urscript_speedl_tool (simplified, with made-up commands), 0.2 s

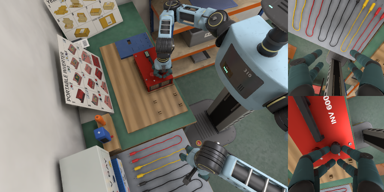R 50 793 517, 0 100 0, 100 0 5, 26, tips 17 -22 130, 19 20 130, -19 10 127, -19 -9 127. L 150 713 50, 0 100 0, -72 0 69, 66, tips 18 41 131, 19 -41 131, -19 -41 131, -19 41 131. Base. Camera 896, -6 90 43, 100 6 0

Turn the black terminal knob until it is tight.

right: speedl(in_tool([0.003, 0.001, 0.001, 0.00, 0.00, 0.00]), a=5)
right: rq_move(167)
right: set_thumb([0.004, -0.016, 0.002])
right: set_index([0.000, 0.014, 0.002])
right: set_middle([0.000, 0.034, 0.010])
right: set_ring([0.000, -0.039, 0.011])
left: speedl(in_tool([-0.001, 0.002, -0.001, 0.00, 0.00, 0.00]), a=5)
left: rq_move(104)
left: set_thumb([0.000, 0.000, 0.000])
left: set_index([0.000, 0.000, 0.000])
left: set_middle([0.000, 0.000, 0.000])
left: set_ring([0.000, 0.000, 0.000])
set_base([0.000, 0.000, 0.00])
